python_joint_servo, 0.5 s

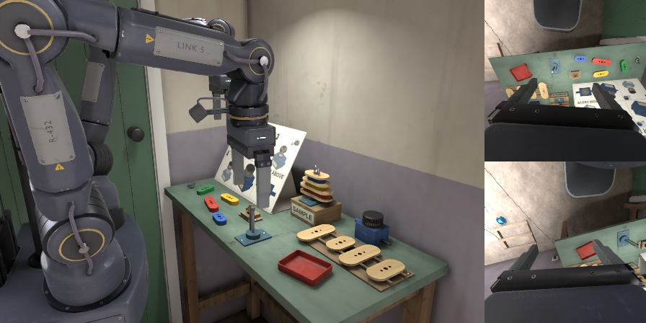R joints -12 0 -6 104 -20 79 11, 361 -261 291, 0 0 -100, 0 100 0, 110. L joints -25 19 3 81 -19 90 29, 430 115 353, 0 0 -100, 0 100 0, 110. Torso joints 486. Base. Camera 145 -828 528, 32 90 -29, 94 -34 -2
right.servo_j([-0.207, -0.002, -0.097, 1.818, -0.354, 1.378, 0.188])
right.gripper.move(0.110)
left.servo_j([-0.436, 0.323, 0.052, 1.409, -0.325, 1.579, 0.512])
left.gripper.move(0.110)
torso.move(0.486)
base.move(0.000, 0.000, 0.000)

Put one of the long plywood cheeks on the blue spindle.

right.servo_j([-0.209, -0.014, -0.095, 1.826, -0.355, 1.381, 0.190])
left.servo_j([-0.440, 0.314, 0.054, 1.419, -0.325, 1.578, 0.518])
base.move(0.078, -0.009, 0.000)
